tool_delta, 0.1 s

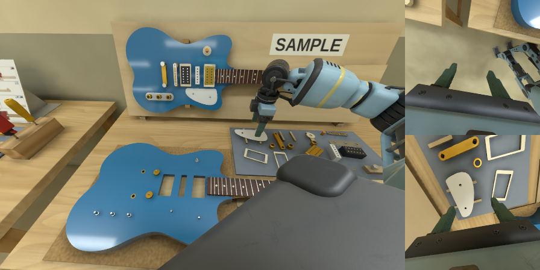R 221 367 419, 0 100 -1, -13 -1 -99, 82. L -464 271 -92, 0 100 0, 100 0 -8, 70. Base. Head -32 45. Camera 1302, 0 71 71, 100 0 0

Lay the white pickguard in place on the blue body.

R529480512500501492500 L500500500500500500499 B500500500 E501500
